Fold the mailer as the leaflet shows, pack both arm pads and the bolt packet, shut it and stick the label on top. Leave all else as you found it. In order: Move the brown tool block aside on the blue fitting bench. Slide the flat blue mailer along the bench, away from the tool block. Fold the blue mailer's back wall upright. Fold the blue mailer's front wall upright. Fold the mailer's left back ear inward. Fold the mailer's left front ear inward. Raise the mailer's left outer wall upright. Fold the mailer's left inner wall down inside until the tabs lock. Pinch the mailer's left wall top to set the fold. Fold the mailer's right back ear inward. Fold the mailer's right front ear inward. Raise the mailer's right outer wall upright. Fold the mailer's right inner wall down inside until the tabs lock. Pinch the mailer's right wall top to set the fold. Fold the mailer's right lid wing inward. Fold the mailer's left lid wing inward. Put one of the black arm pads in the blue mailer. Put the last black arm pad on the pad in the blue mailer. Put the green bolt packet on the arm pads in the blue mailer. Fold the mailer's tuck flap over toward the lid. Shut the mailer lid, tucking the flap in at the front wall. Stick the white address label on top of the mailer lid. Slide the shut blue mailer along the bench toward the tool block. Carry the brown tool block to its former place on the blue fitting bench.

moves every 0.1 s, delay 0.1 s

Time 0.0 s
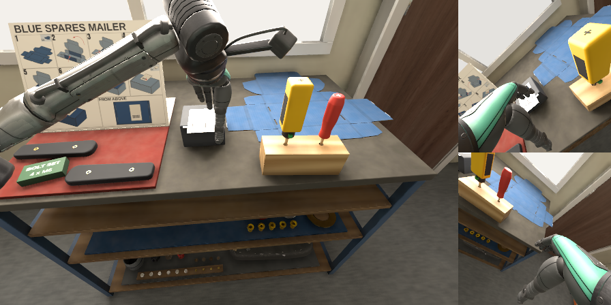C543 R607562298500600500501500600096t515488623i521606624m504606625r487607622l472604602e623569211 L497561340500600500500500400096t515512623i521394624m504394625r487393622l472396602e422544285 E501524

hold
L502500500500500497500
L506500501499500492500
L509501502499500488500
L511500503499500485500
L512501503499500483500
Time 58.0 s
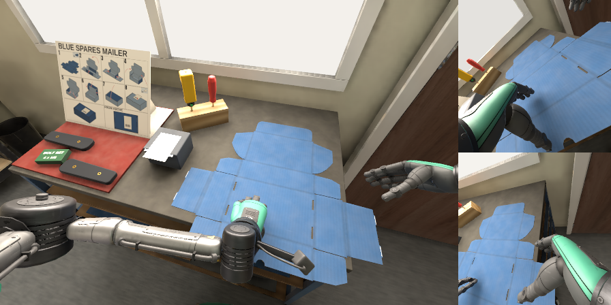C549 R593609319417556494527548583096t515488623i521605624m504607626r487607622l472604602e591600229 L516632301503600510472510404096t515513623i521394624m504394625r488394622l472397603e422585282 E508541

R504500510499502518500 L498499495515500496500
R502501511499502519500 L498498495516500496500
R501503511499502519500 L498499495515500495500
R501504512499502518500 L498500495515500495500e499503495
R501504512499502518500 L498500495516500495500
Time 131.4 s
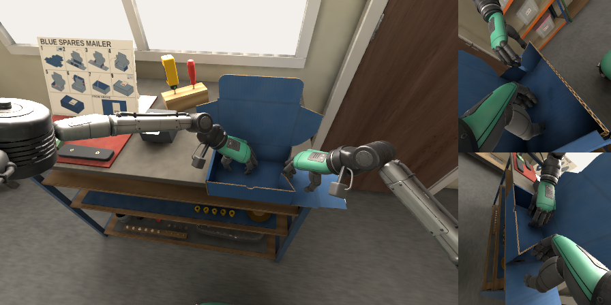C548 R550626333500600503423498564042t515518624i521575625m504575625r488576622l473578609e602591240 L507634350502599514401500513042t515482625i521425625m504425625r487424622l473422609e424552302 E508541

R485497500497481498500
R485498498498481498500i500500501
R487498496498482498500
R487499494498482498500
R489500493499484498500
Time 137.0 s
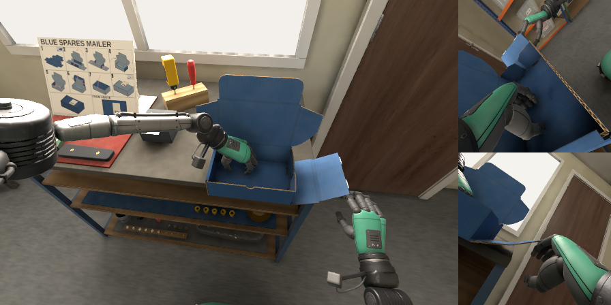C548 R580633318499556583510418556041t515518624i521574625m504575625r488576622l473578609e578598187 L507634351502599514401500512041t515482625i521425626m504425625r487424622l473422609e424552302 E508541

R486469503485493510500
R484470504485492509500
R483472505485491508500i500501501
R482474506485490506500 Li501496500
R482477506485489504500e520501520
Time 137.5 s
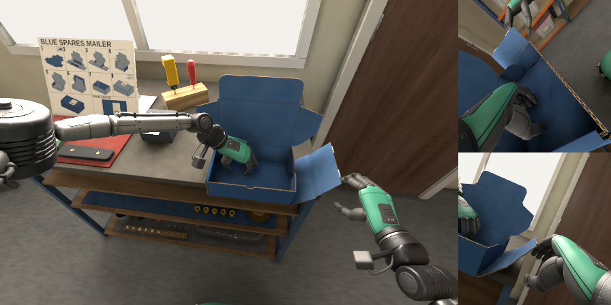C548 R572617319478573564513437577042t515518624i521575625m504575625r488576622l473578609e584595185 L507634350502599514401500513041t515482625i521425626m504425625r487424622l473422609e424552302 E508541

R481481507486488502500e525500526
R481485508487487500500 Li502497501
R483488508488486498500
R484490509489484497500i500500499
R485492509491483497500 Li501497502
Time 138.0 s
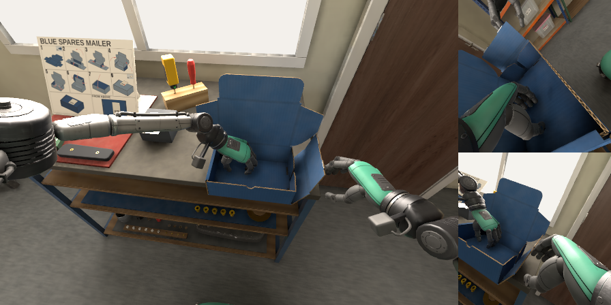C548 R562608320465585538496458591042t515518624i521575626m504575625r488576622l473578609e598593199 L507634350502599514401500513042t515482625i521425625m504425625r487424622l473422609e424552302 E508541

R488494510494482496500
R489496510497482495500
R491498511499482495500i501501500
R492500511500482496500
R493501511502482496500
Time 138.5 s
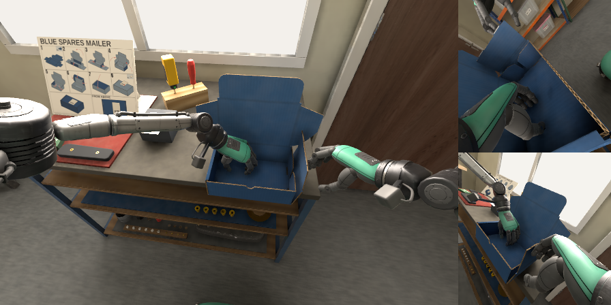C548 R555605324464591518465468588042t515518624i521574625m504575625r488576622l473578609e610586217 L507634350502599514401500513041t515482625i521425626m504425625r487424622l473422609e424552302 E508541

R492502511502482496500i500502501
R492503512503482496500
R493504513503481497500
R493505513504481498500
R493506513505482498500
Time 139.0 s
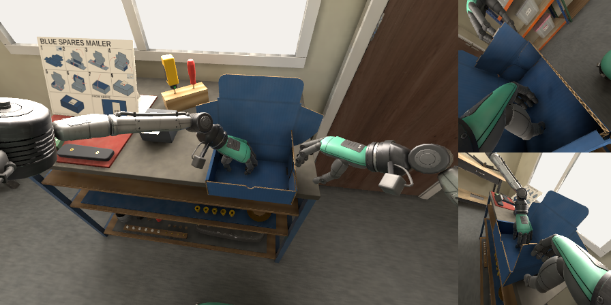C548 R552605328465593511436468570042t515518624i521574626m504575625r488576622l473578609e610586230 L507634350502599514401500513041t515482625i521425626m504425625r487424622l473422609e424552302 E508541

R493508513505483498500i500503500
R493509514505482499500
R493511514505482499500i500504500
R494513514505482498500 Li501496501
R495515513505482497500i500505500
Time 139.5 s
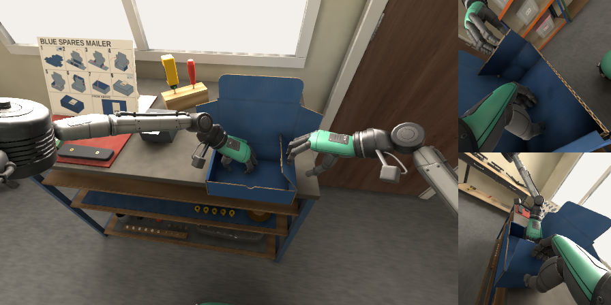C548 R548608334464593508417464543041t515518624i521573625m504575625r488576622l473578609e604587243 L507634350502599514401500513041t515482625i521425626m504425625r487424622l473422609e424552302 E508541

R495517513505482498500i500504501
R495517511504485498500
R496514509503488498500
R498509506501493498500i499500500
Ri500497500
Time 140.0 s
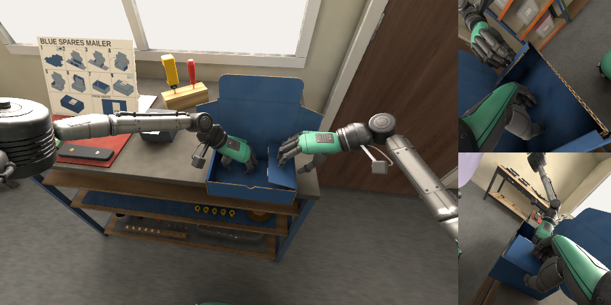C548 R546615339465594505407465514043t515518624i521578626m504575625r488576622l473578609e597586255 L507634350502599514401500513042t515482625i521425626m504425625r487424622l473422609e424552302 E508541

hold
hold
R500507502499500494500t500503500i500496499m500498501r500497500l500498500
R500513502499500489500t500505500i500494500m500496501r500495500l500496500 Li501496500
R500516502498500485500i500495500l500496500
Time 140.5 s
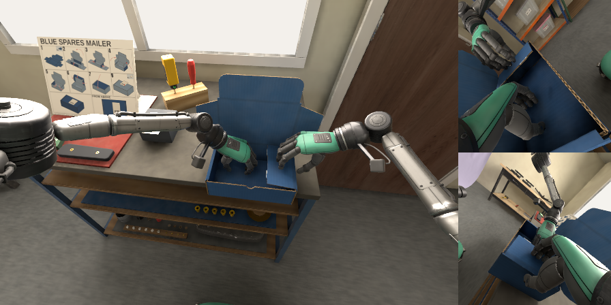C548 R546617339468595504406468512042t515519624i521575626m504576625r488575622l473577609e596586257 L507634350502599514401500513042t515482625i521425626m504425625r487424622l473422609e424552302 E508541

R500518502498501483500t500501500i500499500m500499500l500497500
R499519502498500484500t500506499i500497499m500499499r500496500l500495500 Li501497501
R498521502498500486500t500506499m500499499
R498520502498500488500 Li501498502
R498518502499500490500t500504499i500496499m500498500l500498500
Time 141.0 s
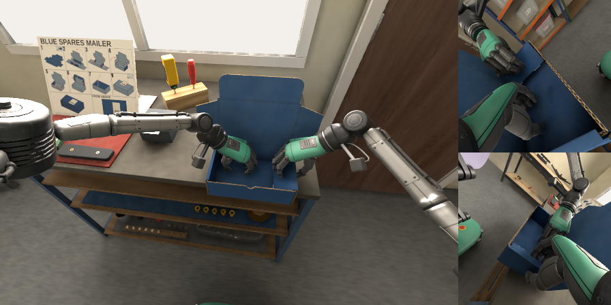C548 R546625340494600501401494512031t516526624i521571625m504572625r488569622l473570609e595584260 L507634350502599514401500513042t515481625i521424625m504425625r487424622l473422609e424552302 E508541

R499512501499500494500t500504499m500498500r500498499
Rt500505499i500496500m500498500
Rt500506499m500498500l500499500
Ri500496500
Rt500504500m500498500l500498500
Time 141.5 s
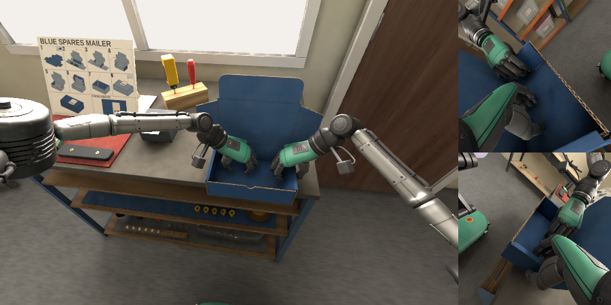C548 R546630340504600500401504512026t515528623i521568625m504570625r488567621l472568609e594584262 L507634350502599514401500513041t515482625i521425625m504425625r487424622l473422609e424552302 E508541

Rt500502500i500498500r500501500l500498500
Rt501508498i499495499m500498500r500500501
R499502502t501513496i499493498m500497499
R499501502t502515496i500492498m500496499r500499500l500498500
R500500502t501515496i500492498r500497499
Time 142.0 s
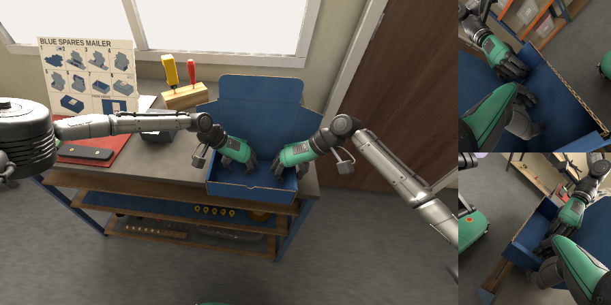C548 R546630340504600500401504513022t515529623i521566625m505567624r488567622l472566609e594584262 L507634350502599514401500513041t515482625i521425625m504425625r487424622l473422609e424552302 E508541

R501500501t502516495i500491498
R502499501t502518495i499490498m500496499
R503498501t502518494i499489497l500499500
R504497501t502519494i499487497m500494499 Li501496501
R504497501t502520493i500485496m500493498l500499500
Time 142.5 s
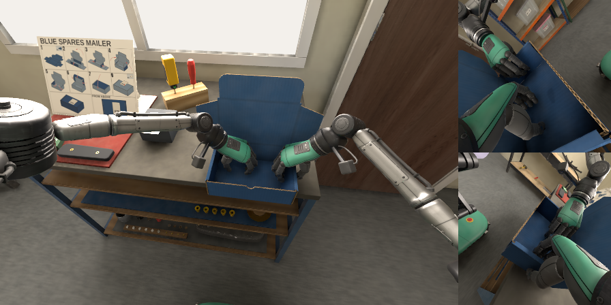C548 R547630339503600500401503512021t515531623i521567625m504567625r488566621l472564609e594583261 L507634350502599514401500513042t515482625i521425625m504425625r487424622l473422609e424552302 E508541

R505497501
R505497501t502521492i500482494m500490496r500497499l500498500
Rt502522492
R503499502i499481494r500496499 Li501498501
R502502502t503521491m500491497
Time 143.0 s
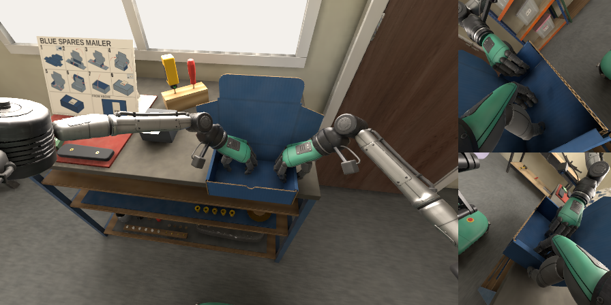C548 R548629339503600500401503512013t515536623i521564625m504564624r488564621l472562609e595583261 L507634350502599514401500513042t515482625i521424625m504425625r487424622l473422609e424552302 E508541

R501505502t503521491i499483494l500499500
R501509501t503522490i499484494m500493498r500498500
R500511501t503522490i499485494l500498500
Rt502521491i499486495m500495499
Rr500498500
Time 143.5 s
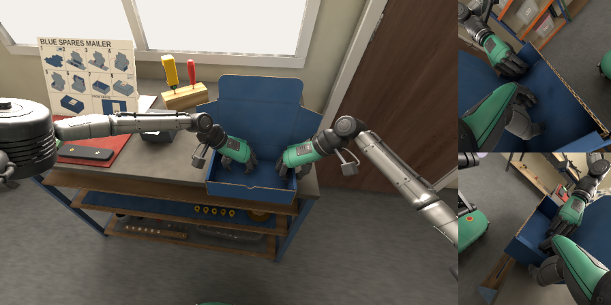C548 R548631340503600501401503513004t516540621i521559624m504559623r488561620l472560609e595584261 L507634351502599515401500512041t515482625i521425625m504425625r487424622l473422609e424552303 E508541

hold
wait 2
R500506501t501511496i500493498m500498499
R500504502t500501500i500500501m500500501
R500503502t500499500i500501500m500501500r500501500l500501500
R499502501t500499500i500501500m500502500r500502500l500502500
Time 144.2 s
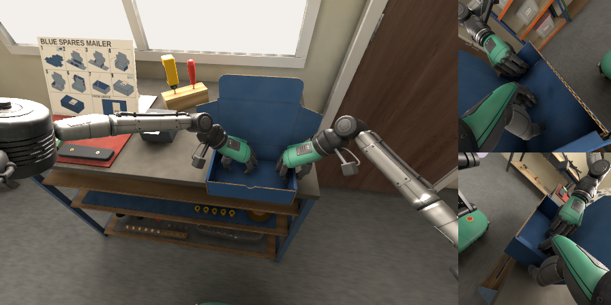C548 R548630339503600500401503512005t516538622i521559625m504559624r488559621l472559609e595584261 L507634350502599514401500512042t515482625i521425625m504425625r487424622l473422609e424552302 E508541

R499492501t500499499i500502499m500502499r500503500l500503500
R500481501t500498500i500503500m500503500r500504500l500504500
R501471502t500497500i500504500m500503500r500504500l500504500
R501468502i500502500
R500468502t500496500i500502500m500502500r500502500l500505500
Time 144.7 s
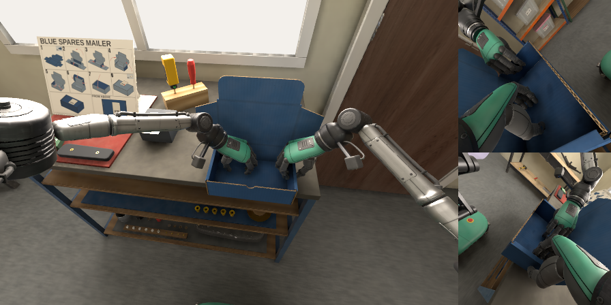C548 R548624339504600500401504512013t515535622i521562624m504562623r488564620l472564609e596582261 L507634350502599514401500513042t515482625i521425625m504425625r487424622l473422609e424552302 E508541

R502472501499499500500t500495501i500502500m500503501r500502501l500505500
R508482500499496499500t500495502i500503501r500502501
R513495499499493498500t500496502m500502502r500502501
R510506499t500497501i500502501m500502501
R504512500
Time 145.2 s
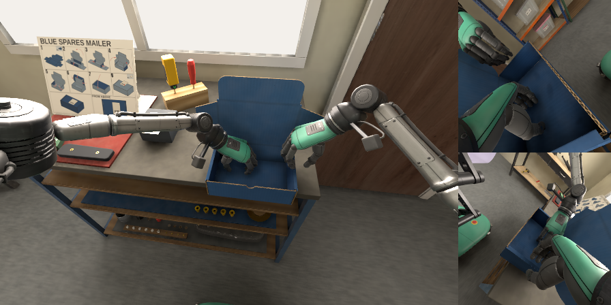C548 R551612339505600500400505507023t515528624i521566625m504566625r488567621l472569609e598578263 L507634350502599514401500513042t515482625i521425625m504425625r487424622l473422609e424552302 E508541

R502515501
R503515502500499500500
R506519501
R508522501
R508522501i500502501m501501501
